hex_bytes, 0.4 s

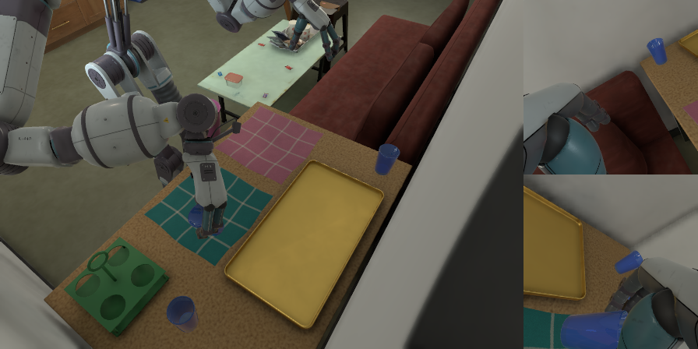R -155 682 432, -31 94 -11, 36 1 -93, 49, tips 22 21 153, 30 92 155, 6 91 154. L 158 613 1059, 0 100 0, -89 0 46, 119, tips 21 14 152, 30 -130 154, 6 -130 154. Base. Camera 811, -2 77 64, 100 2 0

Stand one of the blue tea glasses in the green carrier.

3B991D9A080757281AB5E800800800800800800800800800800800800800800800000800800800800800800800800800800800800
